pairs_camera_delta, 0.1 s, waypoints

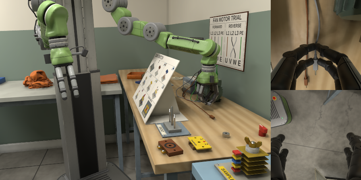R -231 5 788, 13 97 20, 37 14 -92, 126, tips 18 -74 147, 18 74 147, -18 74 147, -18 -74 147. L 348 54 1126, 3 96 28, 99 -7 15, 0, tips 18 4 148, 18 -6 147, -18 -11 146, -18 10 145. Base. Camera 381, -4 -97 -24

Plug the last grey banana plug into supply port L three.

R: position x=+0 y=+0 z=+0 rotation rx=+0.0 ry=+0.0 rz=-0.1 ring ring_x=+0 ring_y=+0 ring_z=+0 | L: position x=-10 y=-12 z=-5 rotation rx=+0.1 ry=+0.0 rz=+0.1 thumb thumb_x=+0 thumb_y=-40 thumb_z=-34 index index_x=+0 index_y=+51 index_z=-50 middle middle_x=+0 middle_y=+49 middle_z=-44 ring ring_x=+0 ring_y=-49 ring_z=-42 | base forward=+0 left=+0 turn_left=+0.0
